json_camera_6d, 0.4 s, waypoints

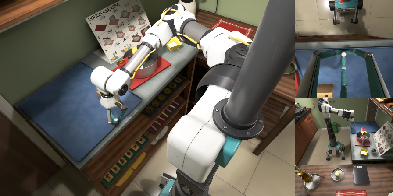R -154 109 980, 4 63 78, -94 27 -18, 12, tips 0 -13 198, 11 6 199, -11 6 198. Base. Camera 1677, -5 -63 -78
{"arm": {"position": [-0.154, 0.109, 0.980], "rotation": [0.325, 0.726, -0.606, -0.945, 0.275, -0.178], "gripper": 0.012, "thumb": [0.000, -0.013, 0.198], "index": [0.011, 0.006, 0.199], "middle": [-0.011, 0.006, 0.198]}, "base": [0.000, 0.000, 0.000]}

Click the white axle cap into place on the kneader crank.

{"arm": {"position": [-0.153, 0.096, 0.970], "rotation": [0.325, 0.726, -0.606, -0.945, 0.275, -0.177], "gripper": 0.000, "thumb": [0.000, -0.004, 0.195], "index": [-0.001, 0.000, 0.194], "middle": [0.000, 0.000, 0.194]}, "base": [0.000, 0.000, 0.000]}
